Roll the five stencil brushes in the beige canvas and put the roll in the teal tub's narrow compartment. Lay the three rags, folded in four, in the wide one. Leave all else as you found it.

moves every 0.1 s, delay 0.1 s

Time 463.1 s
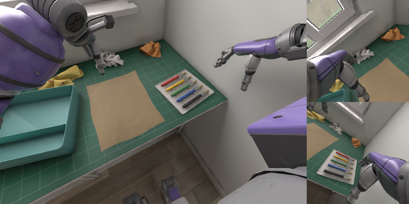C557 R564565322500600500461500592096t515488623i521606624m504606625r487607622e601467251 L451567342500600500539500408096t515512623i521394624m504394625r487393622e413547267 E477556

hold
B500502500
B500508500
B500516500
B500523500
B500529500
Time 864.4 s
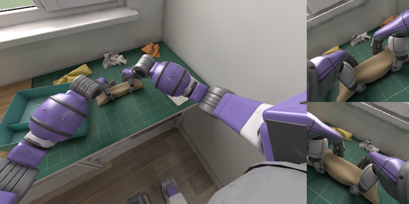C556 R463623360481598493445495583058t515509625i521582626m504583626r487582622e551583305 L442623348517598512543504410056t516489625i521418626m504418626r487420622e413582251 E477556

Rt500511499i500493499m500496499 Lt500485498i500509499m500506499r500504500
Rt500515498i499490499m500494499r500494500 Lt500491499m500505499r500506500
Rt500512498m500494499r500495500 Lt500495500i500505500m500505500r500506500
Rt499507500i500494500m500495500r500494500 Lt500497500i500504500m500504500
Rt499504500i500495500m500496500r500494499 Lt500498500r500505499
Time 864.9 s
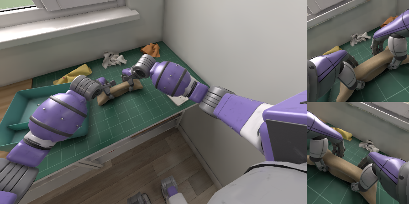C556 R463622360481598493445495583045t516518624i521577625m504579625r487577622e551583306 L442622348517598513542504410045t516483624i521423625m504423625r487424622e413582251 E477556

Rt499503500i500496500 Lr500505499
R501501500t499503500r500494499 L501501500t500498500i500502500
Rt499502500
Rt499502500i500498500 Lt499498500i500501500
Rt499502500r500499500 Lt500498500
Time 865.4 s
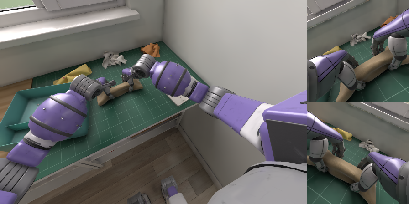C556 R463622360481598493444495583046t516516625i521576626m504577625r487574622e551583306 L442622348517598512542504410045t516484625i521424625m504424625r487425622e413582251 E477556

hold
Rt499502500 Lt500498500
hold
L500500500
Rt500502500 Lt500498500
hold
R500500500
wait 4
Rt499501500
hold
hold
Rt500505499i500497499m500498500r500498499 Lt500495499i500502500m500502500
Rt500510498i500494499m500496499 Lt500490499i500504500m500503500
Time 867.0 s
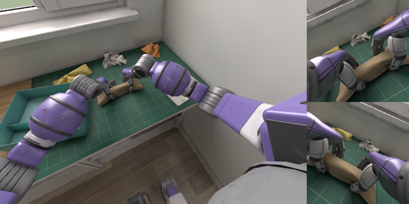C556 R463622360481598493445495583047t515515625i521576626m504577625r487574622e551583306 L442622348517598512542504410046t516485625i521424625m504424625r487426622e413582251 E477556

Rt500515498i500492499m500495499r500497499 Lt500485498i499507499m500505499
Rt500515498i500491499m500495499r500498500 Lt500484498i499508499r500504500
Rt500515498m500495499 Lt500484498i500508499m500506499
Ri499491498m500494499r500498500 Li500508499r501505499
R501503500499500500500t500514497 Lt500486498m500506499r501506499
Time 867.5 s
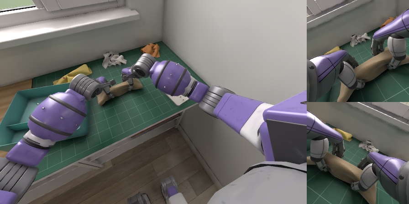C556 R463621360481598493445495583039t516520624i521573625m504575625r487574622e551582306 L442621348517598513542505410039t516481624i521427625m504426625r487427622e413582251 E477556

L500504499i500508499
Rt500510499i500494500 L500504499m500506499r500503499
Rt500504500i500497500m500497500 Lt500487498i500506499
Rt499504500i500497500m500496500
Rt499505499i500497500m500496500 Lt499492499i500502500m500504500r500501500
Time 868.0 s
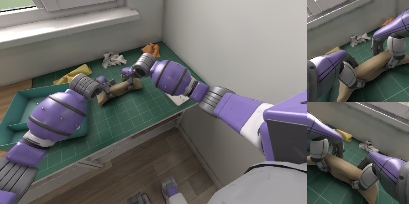C556 R463621360480598492444495583034t516523624i521570625m504573625r487572622e551582306 L442621348517598513542505410036t516480625i521430625m504427625r487429621e413582251 E477556

L499504500
Rm500496500
R501505500i500497499 Lt499490498i500504499m500505499
Lt500488498
Lt500487498i500505499m500506499
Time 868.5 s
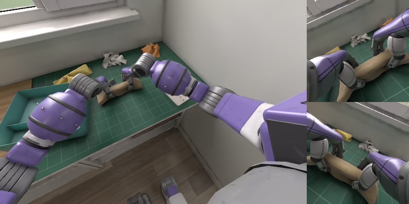C556 R463621360480598492444495583033t516523624i521569625m504573625r487572622e551582306 L442621348517598513542505410036t516480625i521430625m504427625r487428622e413582251 E477556

Lt499490498i500503499m500505499
Ri500497500 Lt499491498m500504499
hold
hold
hold
Rm500496499
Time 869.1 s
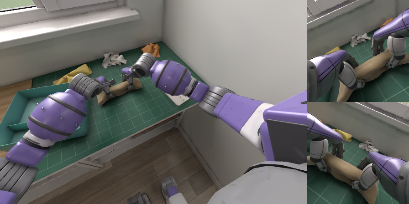C556 R463621360480598493444495583033t516523624i521569625m504573625r487572622e551582306 L442621348517598513542505410036t516480624i521431625m504428625r487428622e413582251 E477556

hold
hold
Lt500489499
Lt500488498i499504499m500505499
Lt500487498
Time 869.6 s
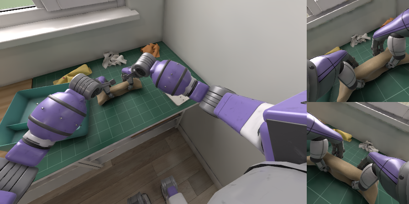C556 R463621360480598492444495583033t516523624i521569625m504572625r487572622e551582306 L442621348517598513542505410036t516480624i521431625m504428625r487428622e413582251 E477556

Lt499491499i500502500
Rr500499500 L499505500m500504499
hold
Lt500490498m500505499
Lt500489498i500503499
